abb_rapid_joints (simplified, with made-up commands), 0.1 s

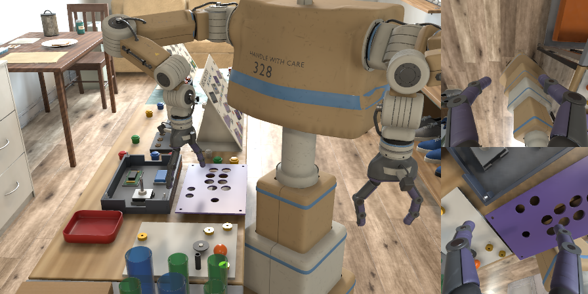R joints 92 32 -116 132 -68 -16 2, 249 -219 115, -1 3 -100, -100 -8 1, 126, tips 0 -74 146, 0 74 147. L joints 120 64 -122 138 -78 4 -67, 262 363 212, 0 0 -100, 67 -75 0, 78, tips 0 48 146, 0 -47 147. Torso joints 586. Base. Camera 1067 628 749, -68 -60 -43, -65 76 -2
T_ROB_R: MoveAbsJ [91.5,32.1,-116.0,132.1,-67.9,-15.6,2.1], v10, fine, tool0;
T_ROB_R: g_MoveTo 126.1;
T_ROB_R: Set_thumb [0.0,-74.3,146.3];
T_ROB_R: Set_index [0.0,74.3,146.8];
T_ROB_L: MoveAbsJ [119.6,64.1,-121.6,137.8,-77.7,4.5,-67.4], v10, fine, tool0;
T_ROB_L: g_MoveTo 77.7;
T_ROB_L: Set_thumb [0.0,47.5,146.3];
T_ROB_L: Set_index [0.0,-46.8,146.6];
Set_torso [585.8];
Set_base [0.0,0.0,0.0];

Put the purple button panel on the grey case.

T_ROB_R: MoveAbsJ [90.2,26.2,-115.8,132.3,-68.9,-17.1,-0.6], v300, fine, tool0;
T_ROB_R: Set_thumb [0.0,-74.2,146.4];
T_ROB_R: Set_index [0.0,74.2,146.9];
T_ROB_L: MoveAbsJ [119.6,64.1,-121.6,137.8,-77.7,4.5,-67.5], v10, fine, tool0;
T_ROB_L: g_MoveTo 78.1;
T_ROB_L: Set_thumb [0.0,47.6,146.0];
T_ROB_L: Set_index [0.0,-47.6,146.6];
